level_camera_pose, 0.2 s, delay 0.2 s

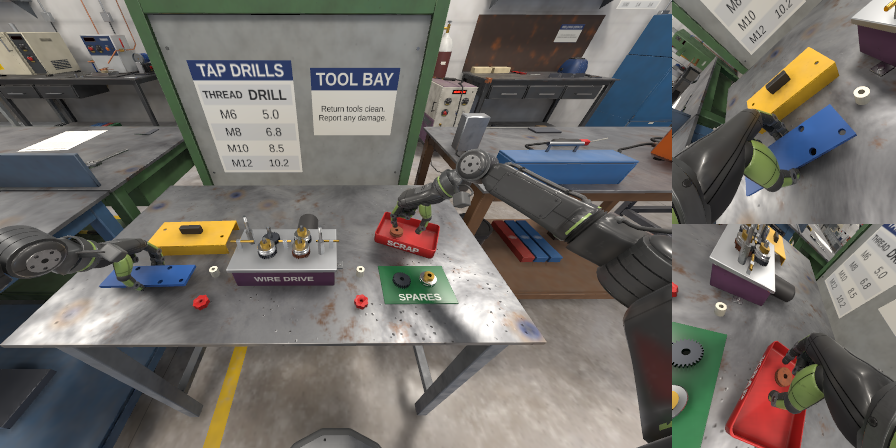R 197 410 475, 0 100 1, -91 -1 41, 30, tips 15 16 124, 14 78 125, 7 44 74, -10 40 66, -21 39 60. L -454 447 341, 1 100 1, 2 1 -100, 52, tips 15 -13 124, 24 -80 125, 6 -80 126, -10 -43 56, -22 -41 51. Base. Head 0 40. Camera 1317, 0 64 76, 100 0 0
R549603369500600501409499541030t500500500i500500500m500500500r500500500l500500500 L387612335501600501502501400052t500500500i500500500m500500500r500500500l500500500 B500500500 E500500

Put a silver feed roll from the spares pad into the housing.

R555604345500600500407500536031t500499500i500501500 L387612335501600501502501400037t503470493i498515497m500517496
